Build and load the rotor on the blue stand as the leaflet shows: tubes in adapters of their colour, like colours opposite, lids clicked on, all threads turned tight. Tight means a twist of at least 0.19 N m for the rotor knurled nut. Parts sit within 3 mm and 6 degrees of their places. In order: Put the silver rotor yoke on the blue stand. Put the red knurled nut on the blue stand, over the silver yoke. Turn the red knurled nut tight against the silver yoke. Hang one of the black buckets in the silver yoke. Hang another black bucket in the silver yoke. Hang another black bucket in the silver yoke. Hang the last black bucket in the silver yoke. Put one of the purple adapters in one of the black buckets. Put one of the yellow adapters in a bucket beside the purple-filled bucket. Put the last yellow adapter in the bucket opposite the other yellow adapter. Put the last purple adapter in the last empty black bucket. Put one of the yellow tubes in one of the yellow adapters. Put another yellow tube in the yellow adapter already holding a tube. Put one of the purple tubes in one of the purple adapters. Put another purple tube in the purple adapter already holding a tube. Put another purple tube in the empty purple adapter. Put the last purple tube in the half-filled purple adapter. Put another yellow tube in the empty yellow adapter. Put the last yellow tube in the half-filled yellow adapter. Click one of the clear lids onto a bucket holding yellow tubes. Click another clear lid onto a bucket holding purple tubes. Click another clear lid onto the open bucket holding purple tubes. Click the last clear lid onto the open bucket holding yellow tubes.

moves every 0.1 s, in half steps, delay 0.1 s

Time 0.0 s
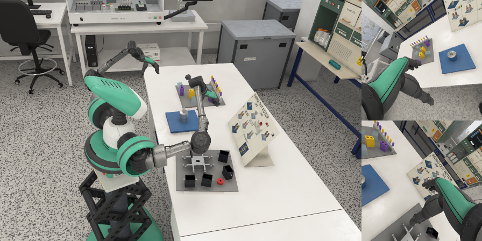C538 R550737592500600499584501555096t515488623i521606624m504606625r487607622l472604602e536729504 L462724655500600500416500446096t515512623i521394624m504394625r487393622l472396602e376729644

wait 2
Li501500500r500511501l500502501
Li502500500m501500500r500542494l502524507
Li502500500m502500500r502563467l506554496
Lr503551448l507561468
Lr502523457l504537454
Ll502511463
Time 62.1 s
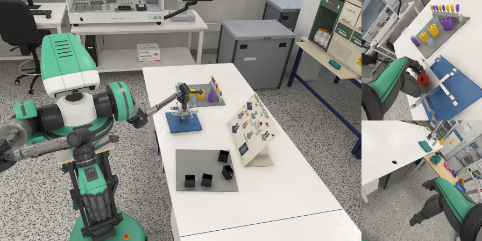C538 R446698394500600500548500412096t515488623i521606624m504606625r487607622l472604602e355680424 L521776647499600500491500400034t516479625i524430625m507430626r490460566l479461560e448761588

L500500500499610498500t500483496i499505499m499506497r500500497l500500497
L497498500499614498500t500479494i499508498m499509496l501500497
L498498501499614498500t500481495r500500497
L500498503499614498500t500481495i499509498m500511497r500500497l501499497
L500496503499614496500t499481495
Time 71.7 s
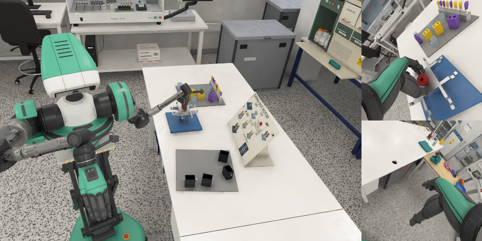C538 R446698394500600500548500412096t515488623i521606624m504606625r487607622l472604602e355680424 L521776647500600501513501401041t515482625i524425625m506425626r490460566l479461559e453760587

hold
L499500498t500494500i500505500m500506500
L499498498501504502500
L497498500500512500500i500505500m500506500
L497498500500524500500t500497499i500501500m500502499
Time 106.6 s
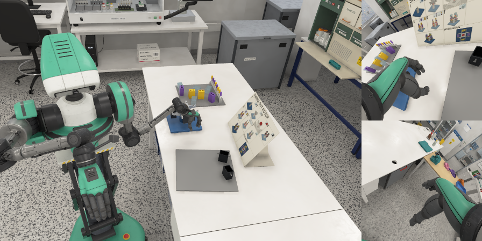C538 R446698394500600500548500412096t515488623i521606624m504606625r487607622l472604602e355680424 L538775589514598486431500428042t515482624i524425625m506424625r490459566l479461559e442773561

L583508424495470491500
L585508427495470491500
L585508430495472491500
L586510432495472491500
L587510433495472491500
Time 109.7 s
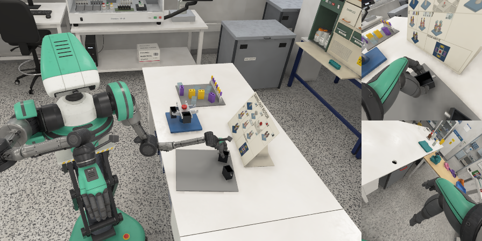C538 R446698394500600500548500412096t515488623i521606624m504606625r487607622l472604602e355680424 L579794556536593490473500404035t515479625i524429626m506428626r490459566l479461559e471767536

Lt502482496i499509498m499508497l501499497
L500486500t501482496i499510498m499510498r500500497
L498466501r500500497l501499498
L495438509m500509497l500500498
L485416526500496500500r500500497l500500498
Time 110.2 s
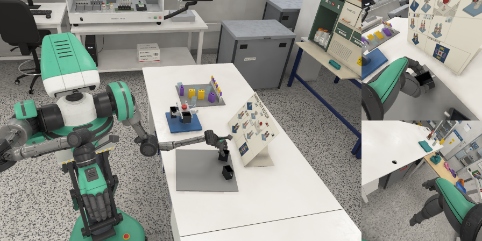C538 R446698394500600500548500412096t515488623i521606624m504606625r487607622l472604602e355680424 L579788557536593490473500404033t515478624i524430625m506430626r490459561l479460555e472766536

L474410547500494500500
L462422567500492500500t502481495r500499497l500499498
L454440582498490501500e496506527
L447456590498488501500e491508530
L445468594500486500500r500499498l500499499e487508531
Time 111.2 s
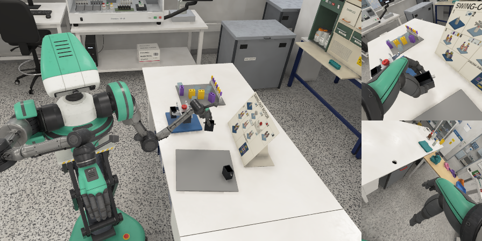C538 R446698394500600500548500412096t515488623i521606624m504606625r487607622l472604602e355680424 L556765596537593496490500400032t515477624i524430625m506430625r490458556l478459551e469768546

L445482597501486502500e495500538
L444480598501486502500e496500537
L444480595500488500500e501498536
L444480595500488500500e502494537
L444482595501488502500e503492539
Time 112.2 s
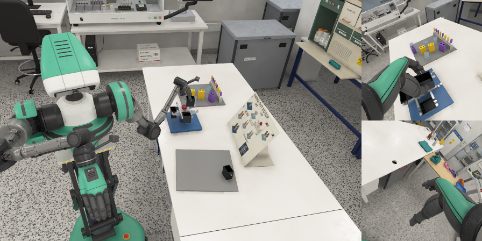C538 R446698394500600500548500412096t515488623i521606624m504606625r487607622l472604602e355680424 L527756646537593504512500401032t515477624i524430625m506430625r490458556l478459551e470765566

L449494586501488502500
L456508575503490500500
L469528554503492500500
L483544527
L495542507
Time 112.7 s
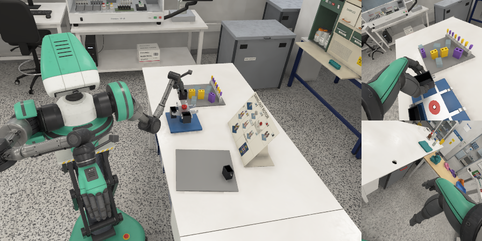C538 R446698395500600500548500412096t515488623i521606624m504606625r487607622l472604602e355680424 L516758665536593508521500402032t515477624i524430625m506430625r490458556l478459551e470761575

L500526497
L500510497
hold
hold
hold
L500506500499498498500
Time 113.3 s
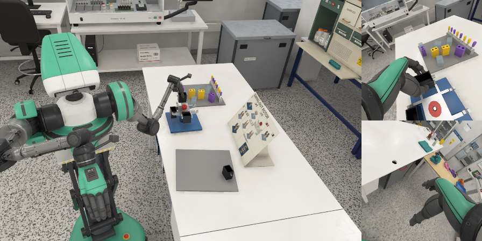C538 R446698394500600500548500412096t515488623i521606624m504606625r487607622l472604602e355680424 L516763665536593509521501402032t515477624i524430625m506430625r490458556l478459551e468763573

L500514500
L498518501
L498520501
L500534500
L500548500
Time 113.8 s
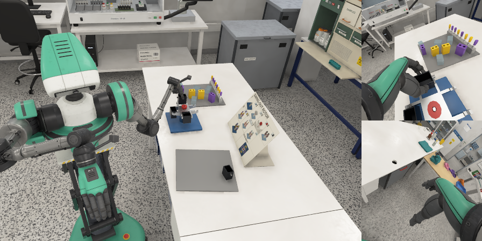C538 R446698394500600500548500412096t515488623i521606624m504606625r487607622l472604602e355680424 L516769665537593508522500402032t515477624i524430625m506430625r490458556l478459551e467764571

L499554498
L499552498
L500536500
L500516500e490504498
hold
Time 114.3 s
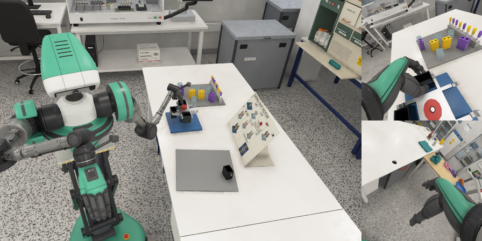C538 R446698394500600500548500412096t515488623i521606624m504606625r487607622l472604602e355680424 L516779665537593508522500402032t515477624i524430625m506430625r490458556l478459551e465766567

hold
hold
Lt500491498i500505499m500504499
Lt501500500i500501500m500501500
L500496500t500501500i500499500m500499500
L502490499t500501500i500498500m500498500
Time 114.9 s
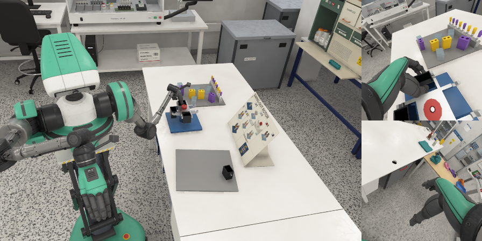C538 R446698394500600500548500412096t515488623i521606624m504606625r487607622l472604602e355680424 L516780665537593508522500402035t515479624i524429625m506429625r490458556l478459551e464767568

L500472497t500501500i500497500m500498500
L502454496t500502500i500497500m500497500
L508434481500506500500t500503500
L518426462500512503500t500502500i500498500r500501502l500501502
L532444435499520506500m500499500r500502506l500501503
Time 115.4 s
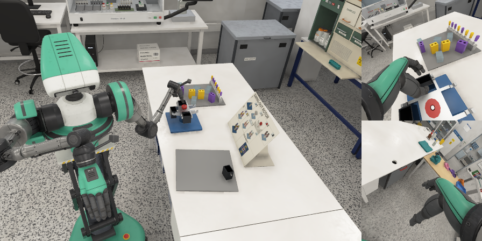C538 R446698394500600500548500412096t515488623i521606624m504606625r487607622l472604602e355680424 L517771664537593508521500402040t515481624i524426626m506425625r490458556l478459551e466765569

L542474413499526508500l500501503e498508478
L546500402499530508500l501501506e489516470
L548510401499530508500r500500502e488516466
L548516401498530507500r500500502e486514465
L548516401498530507500r500500502
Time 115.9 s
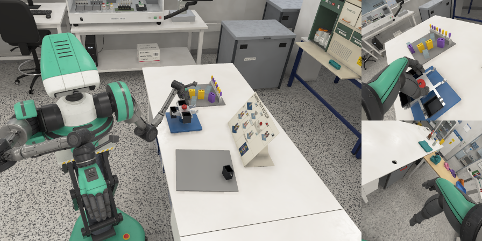C538 R446698394500600500548500412096t515488623i521606624m504606625r487607622l472604602e355680424 L527765642532595501499501400043t515482624i524424626m506424625r490460562l479460558e465768564

L546516402499530508500r500500502
L546516402499530508500r500500502
L548516401501530507500
L548514401501530507500e492506478
L547516399501530507500e493506482
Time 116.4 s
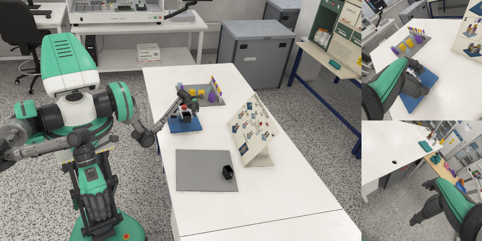C538 R446698394500600500548500412096t515488623i521606624m504606625r487607622l472604602e355680424 L539769617524597494473501404043t515482624i524424626m506424625r490460565l479460559e463770555

L546516402502530506500
L546516402502530506500
L546514402504528507500
L548514401504528507500
L548514401502530506500
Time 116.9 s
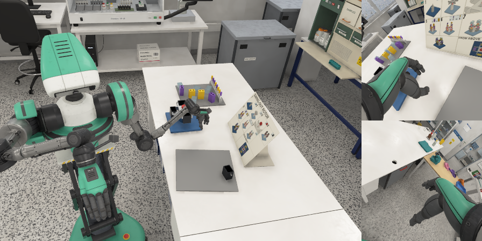C538 R446698394500600500548500412096t515488623i521606624m504606625r487607622l472604602e355680424 L551773591515598492449501414043t515482624i524424626m506424625r490460566l479460559e463771550

L546516402504530505500e511496488
L545514401504530505500e514494491
L545514401504530505500
L546514402504528505500
L546516402505528503500
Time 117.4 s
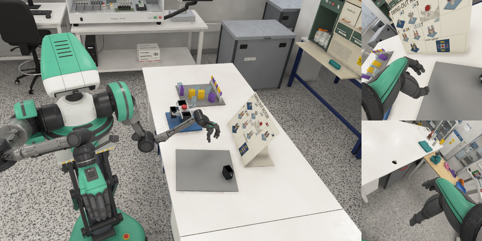C538 R446698394500600500548500412096t515488623i521606624m504606625r487607622l472604602e355680424 L563777566508599493429500430043t515482624i524424626m506424625r490460566l479460559e467769546

L547516399505530503500
L547514399505530503500
L546514402505528503500
L545514403505528503500
L543516408507528502500
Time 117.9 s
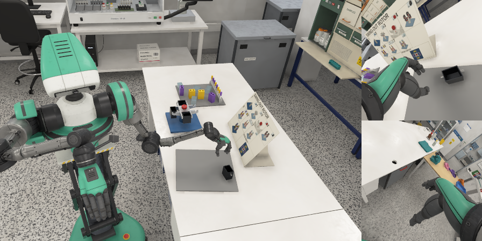C538 R446698394500600500548500412096t515488623i521606624m504606625r487607622l472604602e355680424 L576782538501600498412500452043t515482624i524424626m506424625r490460566l479460559e476764539

L534520428506522501500
L522526451503514500500
L509520477
L502512493499502498500
hold
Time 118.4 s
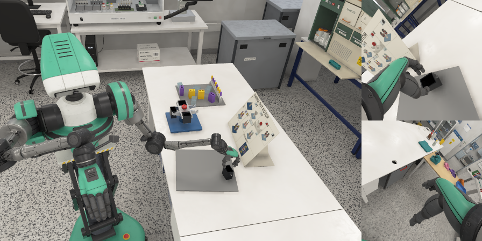C538 R446698394500600500548500412096t515488623i521606624m504606625r487607622l472604602e355680424 L582787524499600501406500465043t515482624i524424626m506424625r490460566l479460559e480762536

hold
hold
hold
L500512500t500504500i500496500m500496500
L501526502
L500532503498500501500
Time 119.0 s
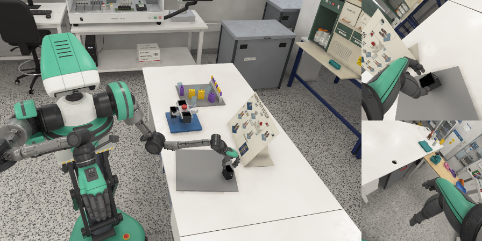C538 R446698394500600500548500412096t515488623i521606624m504606625r487607622l472604602e355680424 L582788524500600501406500465044t515483624i524424626m506424625r490460566l479460559e479762536

L498528501
L500516500
hold
hold
hold
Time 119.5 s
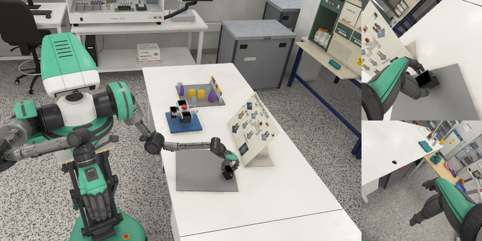C538 R446698394500600500548500412096t515488623i521606624m504606625r487607622l472604602e355680424 L583794525500600500406500465050t514486624i524421626m506421625r490460566l479460559e479763537

Lt501494500i500505500m500505500
hold
Lt500494500i500505500m500505500
Lt500496500i500506500m500505500
Lt500496500i500506500m500505500
Lt500501500i500506500m500505500
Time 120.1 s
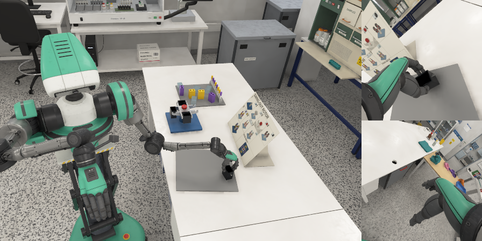C538 R446698394500600500548500412096t515488623i521606624m504606625r487607622l472604602e355680424 L583794525500600500406500465037t515480624i524428626m506428625r490460566l479460559e479763537

Li500501500m500502500
Lt500493499i499504499m500503499
Lt501483497i499506498m500505498r500500497l500500498
Lt502479495i499509498m499508497
L497492505i499509498r500500497l501500497
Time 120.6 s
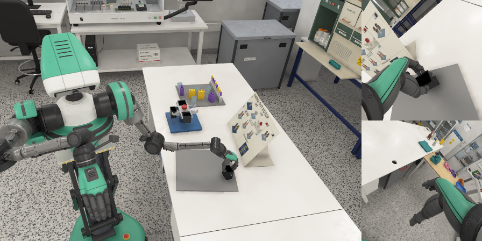C538 R446698394500600500548500412096t515488623i521606624m504606625r487607622l472604602e355680424 L583794525500600500406500465033t515479624i524430625m507430625r490460564l479460558e479763537

L494478515i499510498m499509497r500500497
L488468539500502500500l501500498
L478464567r500500497l500500498
L469468591500504500500e478518552
L466470600t501481496m500509497r499500497l500500498
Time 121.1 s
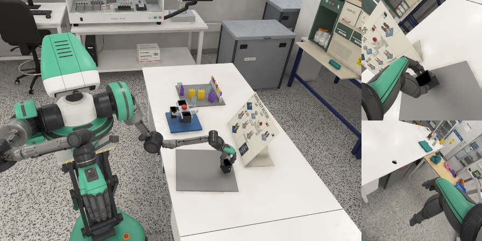C538 R446698394500600500548500412096t515488623i521606624m504606625r487607622l472604602e355680424 L579788534500600500406500466032t515478624i524430626m506430625r491460560l479460555e477764540

L467470602500504500500
L466472600r500499498l500499498
L468472599501502502500
L465472599501502502500
L466470600500504500500r499499499l500499499
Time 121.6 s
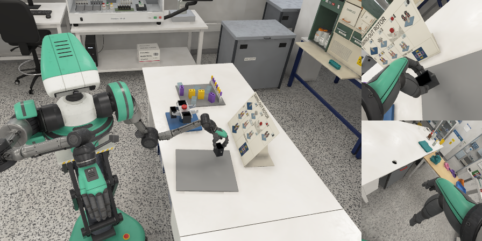C538 R446698394500600500548500412096t515488623i521606624m504606625r487607622l472604602e355680424 L570781560500600500405500469033t515478624i524430626m506430625r491459557l479459552e471767553

L466472600500504500500
L468472599
L468472599500502500500r500498499
L465472599500504500500
L465470599
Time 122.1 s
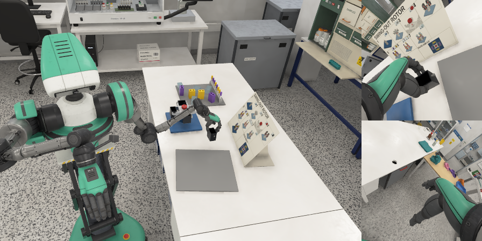C538 R446698394500600500548500412096t515488623i521606624m504606625r487607622l472604602e355680424 L561773588500600500404500472032t515478624i524430626m506430625r490458556l478458551e467767565

L466470600501502502500
L468472599501502502500
L468472599
L465472599500504500500
L465472599
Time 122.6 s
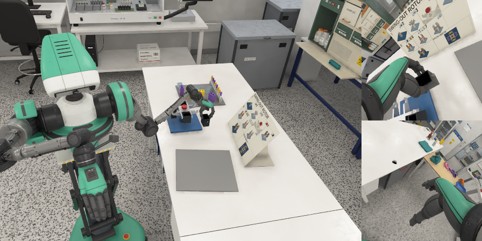C538 R446698394500600500548500412096t515488623i521606624m504606625r487607622l472604602e355680424 L553767611500600500403500474032t515478624i524430626m506430625r490457556l478458551e467764573

L465472599502504499500
L468470599
L468470599501502502500
L466474598501502502500
L467480595
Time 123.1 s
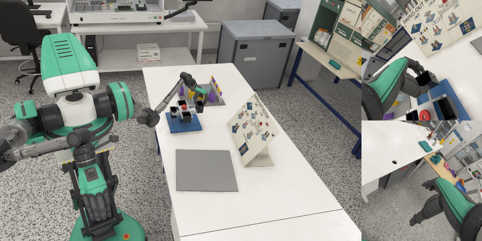C538 R446698394500600500548500412096t515488623i521606624m504606625r487607622l472604602e355680424 L544759637500600501403500477032t515478624i524430626m506430625r490457556l478458551e468757585

L473496574502502499500
L484518544
L492528519
L497520505
L500508500
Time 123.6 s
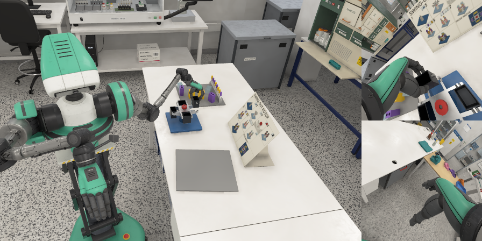C538 R446698395500600500548500412096t515488623i521606624m504606625r487607622l472604602e355680424 L539762650500600501402500479032t515478624i524430626m506430625r490457556l478458551e467752592

hold
hold
hold
L498508501498500501500
L498518501497500500500
L498520501497500500500
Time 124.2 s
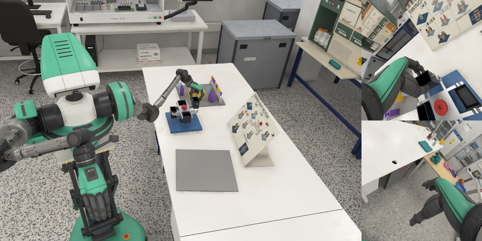C538 R446698394500600500548500412096t515488623i521606624m504606625r487607622l472604602e355680424 L539764651500600500402500478032t515478624i524430626m506430625r490457556l478458551e466752591

L500520500
L500532500
L499548498
L499556498
L500552500
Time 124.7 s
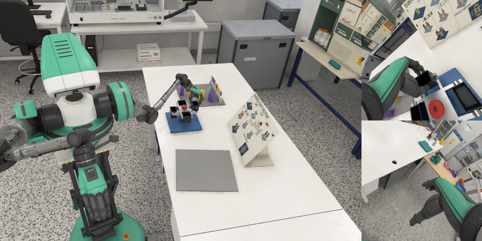C538 R446698394500600500548500412096t515488623i521606624m504606625r487607622l472604602e355680424 L539773651500600500402500478032t515478624i524430626m506430625r490457556l478458551e465754590

L500536500
L500516500
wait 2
Lt501486497i499508498m500507498
Lt500495499i500503499m500502499
L499496498t500501500i500499500m500499500
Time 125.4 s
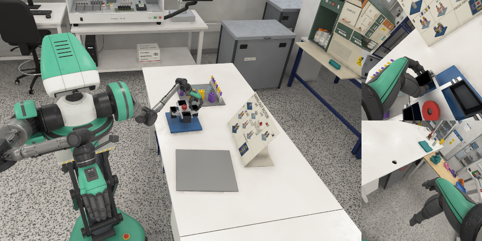C538 R446698394500600500548500412096t515488623i521606624m504606625r487607622l472604602e355680424 L539779651500600500402500478033t515478624i524430626m506430625r490457556l478458551e464756588

L499490498t500501500i500498500
L497474497t500501500i500498500m500498500
L500460490t500502500i500498500m500498500
L506466456500502500500t500504500i500497500m500496500
L512478420t500502500i500496500r500501502l500501503
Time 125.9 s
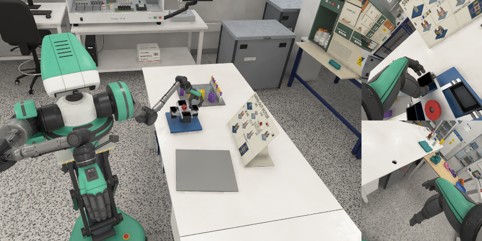C538 R446698394500600500548500412096t515488623i521606624m504606625r487607622l472604602e355680424 L539774649500600500402500478038t515481624i524427626m506427625r490457556l478458551e464756588

L515488399500504500500i500498500r500502506
L516490394r500501505l501502506
L517492392498504501500r500501503
L516492394r500502503l500500503
L516492394498504501500r500502503l500500502
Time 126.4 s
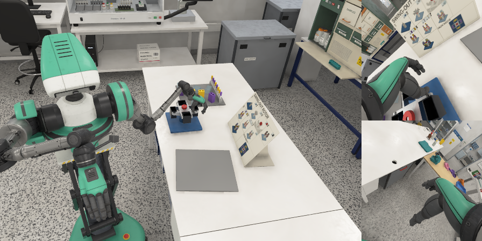C538 R446698394500600500548500412096t515488623i521606624m504606625r487607622l472604602e355680424 L543771623500600500402500481043t515482624i524425626m506424626r490459561l479461557e462763578

L517490395500504500500r500501503l500500502
L517490395
L516492394500502500500r500499501
L516492394500504500500r500499501
L516492394r500499501
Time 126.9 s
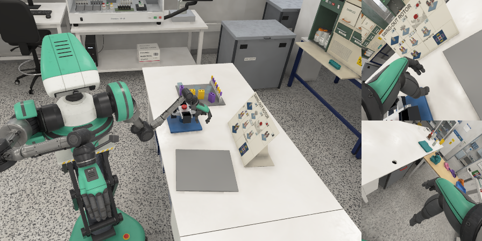C538 R446698394500600500548500412096t515488623i521606624m504606625r487607622l472604602e355680424 L548769596500600501401500483043t515482624i524425626m506424626r490460565l478461559e461768567

L516490396498504501500
L516490396
L517490398500504500500
L515494402
L511498426
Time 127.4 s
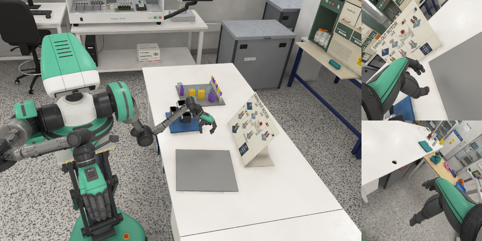C538 R446698394500600500548500412096t515488623i521606624m504606625r487607622l472604602e355680424 L552767569500600501401500486043t515482624i524425626m506424626r490460566l478461559e462770559

L507504452500502500500
L503504479
L501502494
hold
hold
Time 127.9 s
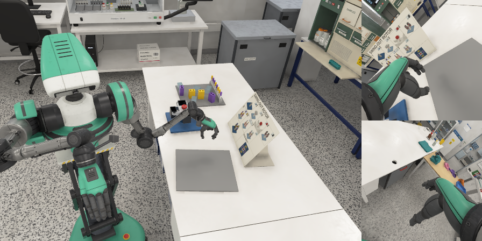C538 R446698394500600500548500412096t515488623i521606624m504606625r487607622l472604602e355680424 L553767560500600502401500487043t515482624i524425626m506424626r490460566l478461559e463770555

hold
B498501500
B493502499
B487504499
B482505499
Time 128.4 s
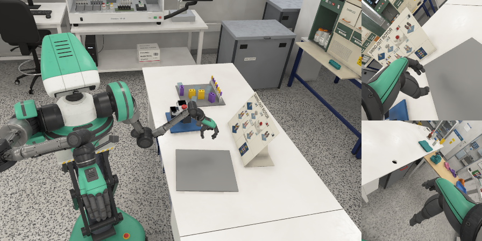C538 R446699395500600501548501412096t515488623i521606624m504606625r487607622l472604602e355680425 L553767561500600502401500488043t515482624i524425626m506424626r490460566l478461559e463770556

B478507499
B473508499
B468510499
L500500500 B463511498
B459513498
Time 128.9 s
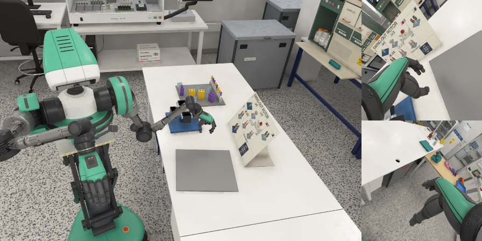C538 R442698411500600501547501412096t515488623i521606624m504606625r487607622l472604602e351680442 L550767577500600502401500488043t515482624i524425626m506424626r490460566l478461559e460770573

B455514498
B451515498
B447516498
B444518498
B442518497
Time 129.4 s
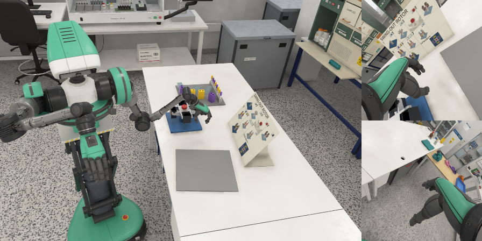C538 R436698434500600500547500412096t515488623i521606624m504606625r487607622l472604602e346680462 L546767599500600502401500489043t515482624i524425626m506424626r490460566l478461559e456770593

B440519497
B438519497
B436520497
B434520497
B434521497
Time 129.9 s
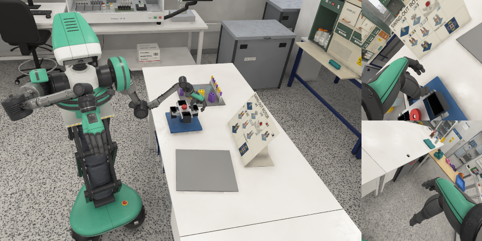C538 R429698467500600500546500411096t515488623i521606624m504606625r487607622l472604602e339680495 L540767630500600502401500490043t515482624i524425626m506424626r490460566l478461559e450770624

B434521497
B434521497
B434520497
B435520497
B437520497
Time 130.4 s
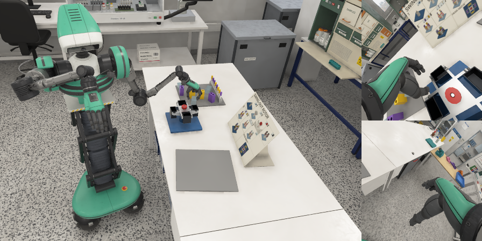C538 R422698501500600500545500411096t515488623i521606624m504606625r487607622l472604602e332680530 L535767664500600501400500491043t515482624i524425626m506424626r490460566l478461559e445770658

B438519497
B441518498
B443517498
B446517498
B449516497
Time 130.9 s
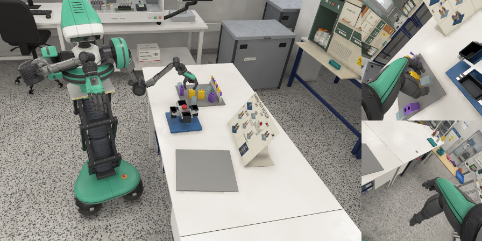C538 R415698533500600500544500410096t515488623i521606624m504606625r487607622l472604602e326680563 L529767694500600501400500492043t515482624i524425626m506424626r490460566l478461559e440770690

B453515498
B457513498
B461512498
B466511498
B470509499
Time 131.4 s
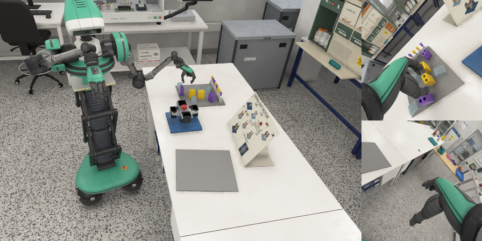C538 R410698556500600500543500410096t515488623i521606624m504606625r487607622l472604602e321680588 L526767716500600501400500492043t515482624i524425626m506424626r490460566l478461559e436770714

B475507499
B480506499
B486505499
B491503500
hold
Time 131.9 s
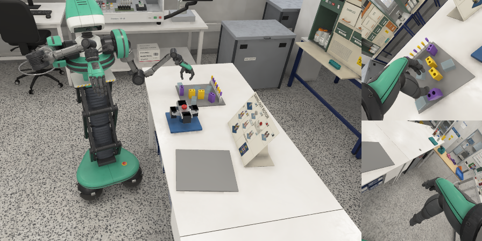C538 R408698568500600500543500410096t515488623i521606624m504606625r487607622l472604602e319680601 L524767727500600501400500493043t515482624i524425626m506424626r490460566l478461559e434770727

L500500497500500500500
hold
hold
hold
hold
